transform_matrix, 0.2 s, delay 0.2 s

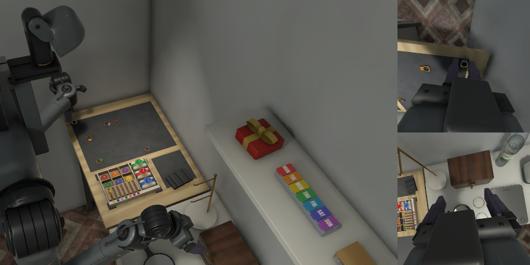R 441 -270 283, 59 0 -81, 0 -100 0, 94. L 269 591 54, 1 1 -100, 6 100 1, 26. Base. Camera 86 -762 1382, 38 57 -73, 88 -46 10
right matrix: 0.810 0.002 0.586 0.441 0.001 -1.000 0.002 -0.270 0.586 -0.001 -0.810 0.283; gripper: 0.094
left matrix: -0.998 0.058 0.005 0.269 0.058 0.998 0.010 0.591 -0.005 0.010 -1.000 0.054; gripper: 0.026
base: 0.000 0.000 0.000

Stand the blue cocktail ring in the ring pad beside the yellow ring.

right matrix: 0.811 0.002 0.586 0.441 0.001 -1.000 0.002 -0.270 0.586 -0.001 -0.811 0.283
left matrix: -1.000 -0.021 0.001 0.269 -0.021 1.000 -0.001 0.595 -0.001 -0.002 -1.000 0.045
